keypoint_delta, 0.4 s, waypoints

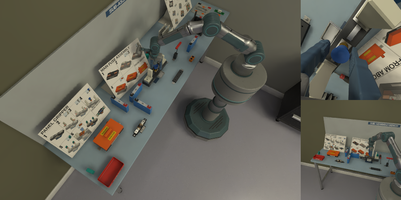R 87 1206 952, 0 100 0, -98 0 18, 52. Base. Camera 1334, 5 88 47, 100 -6 0

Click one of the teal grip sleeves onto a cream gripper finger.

R500473501498501501498500501 B500500500
